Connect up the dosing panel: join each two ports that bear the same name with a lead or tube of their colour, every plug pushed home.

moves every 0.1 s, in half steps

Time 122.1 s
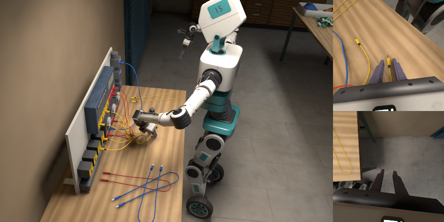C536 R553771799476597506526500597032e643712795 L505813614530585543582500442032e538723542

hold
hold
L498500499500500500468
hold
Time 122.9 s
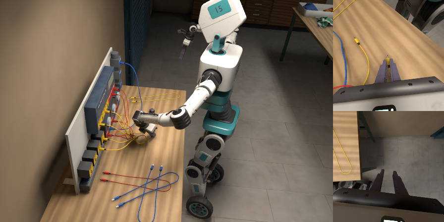C536 R553771799476597506526500597032e643712795 L505814613530585543582500442011e538724542

hold
hold
L499490497
L497478495
L499464489500496500500
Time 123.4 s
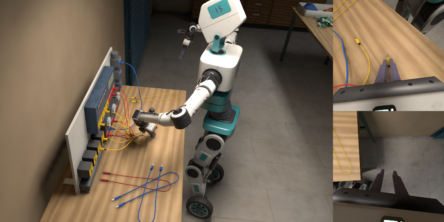C536 R553771799476597506526500597032e643712795 L505812613530585543582500443011e538723542

L505456478500490500500
L518454460500478500500
L530458441500464500500
L542464425502452501500
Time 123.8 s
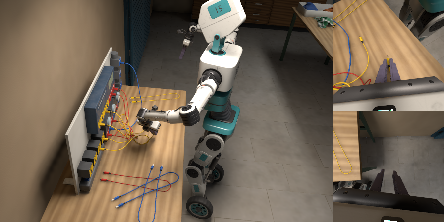C536 R552771799476597506526500597032e643712795 L509802604522585547590500457011e550711535

L545468414503444499500e618406476
L527472408501440498500
L502474406501440498500
L474476401501440498500
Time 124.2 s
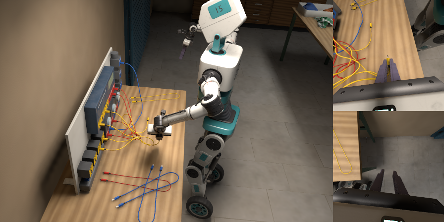C536 R553771799476597506526500597032e644712795 L514795584499585553600500501011e573694533

L452478398500440500500
L442478394498440499500
L436478394498438499500
L429480403500438500500
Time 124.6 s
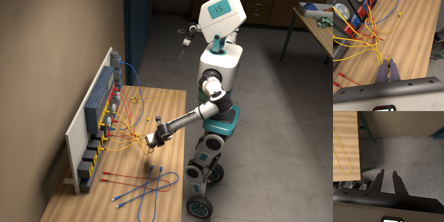C536 R553771799476597506526500597032e644712795 L502790561475585547588500547011e581691533

L422484411500440500500
L410488422497440501500
L399490430497438501500
L392492437498438499500
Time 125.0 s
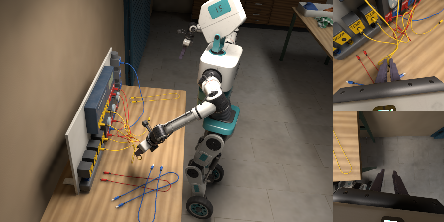C536 R553771799476597506526500597032e644712795 L483787543457585531558500582011e575690533

L391494441500440500500
L393494448499444502500
L398494453497450501500
L407496469497464501500
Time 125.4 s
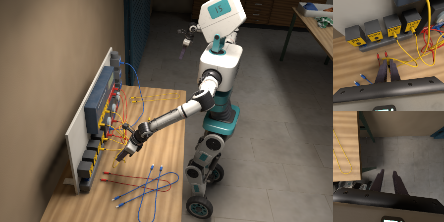C536 R553771799476597506526500597032e643712795 L462786532449585513523500597011e559692535

L417498483499476502500
L435500493
L456500498500496500500
L475498500
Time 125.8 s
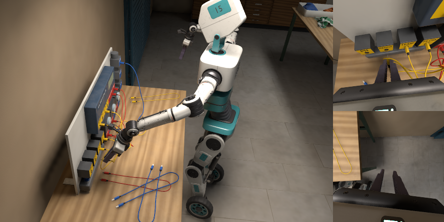C536 R552771799476597506526500597032e643712795 L445786529448585505508500600011e550702536

L489500501
L496500501499500502500
hold
hold
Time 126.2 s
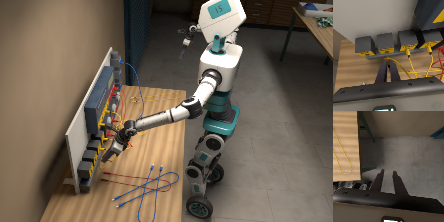C536 R553771799476597506526500597032e643712795 L443786529447585504508500600011e549703536

L493500502
L487502502
L485502501
L485500501
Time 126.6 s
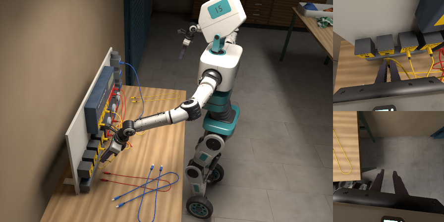C536 R553771799476597506526500597032e643712795 L441786529447585504508500600011e548707536

L485498501
L485500501
L485498501
hold
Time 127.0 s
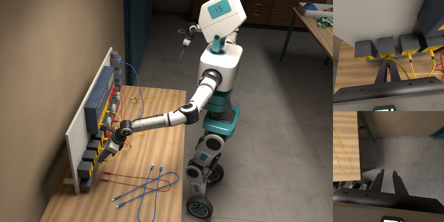C536 R553771799476597506526500597032e643712795 L439786529448585504507500600011e547712537

L495498503
hold
L494498504
L486496504501500504500
L479494506500500506500
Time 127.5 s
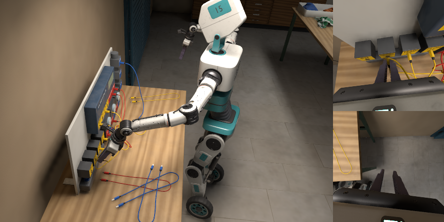C536 R553771799476597506526500597032e643712795 L438786529448585504507500600011e546713537

L475492506501500509500
L468488506503502511500
L470488507502502513500
L475490504502500513500
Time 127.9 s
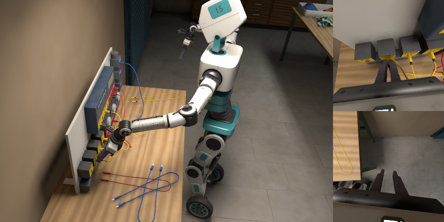C536 R553771799476597506526500597032e643712795 L437786529447584504507500600011e546715537

L484492505501500509500
L489494503501500504500
L494496504500500500500
L499498504501502498500
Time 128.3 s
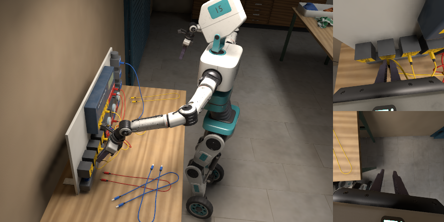C536 R553771799476597506526500597032e644712795 L437786529447584504507500600011e546714537

L499498504
hold
hold
L499498504500500500521
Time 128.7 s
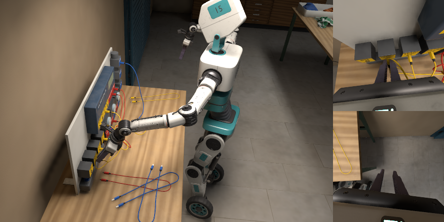C536 R553771799476597506526500597032e644712795 L437786529447585504507500600011e545715537

L497498503
hold
L501494503501502503500
L515488501
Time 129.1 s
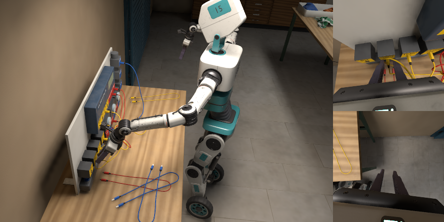C536 R553771799476597506526500597032e644712795 L437785529447585504508500600032e546714537

L532484498500502500500
L551476500
L568470506500506500500
L578474524500514500500
